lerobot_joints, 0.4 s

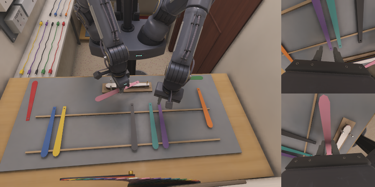R joints -40 43 -24 102 -4 45 89, 442 -56 920, 1 1 -100, -90 -43 -1, 20. L joints -11 44 -3 86 -22 55 0, 531 147 920, 0 0 -100, -38 -93 0, 35. Torso joints 530. Base. Camera 857 -36 1552, -52 10 -85, 8 99 7
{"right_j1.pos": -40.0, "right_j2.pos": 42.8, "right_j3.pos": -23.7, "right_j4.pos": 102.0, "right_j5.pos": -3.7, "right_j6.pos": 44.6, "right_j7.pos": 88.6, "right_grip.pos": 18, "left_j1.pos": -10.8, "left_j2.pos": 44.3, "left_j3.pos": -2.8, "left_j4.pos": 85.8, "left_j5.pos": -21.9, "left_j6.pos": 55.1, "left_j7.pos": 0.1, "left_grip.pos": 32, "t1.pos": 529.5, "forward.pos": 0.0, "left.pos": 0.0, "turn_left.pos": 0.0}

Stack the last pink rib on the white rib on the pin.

{"right_j1.pos": -52.8, "right_j2.pos": 43.9, "right_j3.pos": -28.8, "right_j4.pos": 107.9, "right_j5.pos": 3.1, "right_j6.pos": 42.1, "right_j7.pos": 113.0, "right_grip.pos": 13, "left_j1.pos": -11.4, "left_j2.pos": 52.7, "left_j3.pos": -6.9, "left_j4.pos": 75.2, "left_j5.pos": -17.7, "left_j6.pos": 56.0, "left_j7.pos": 14.3, "left_grip.pos": 32, "t1.pos": 529.5, "forward.pos": 0.0, "left.pos": 0.2, "turn_left.pos": 0.0}
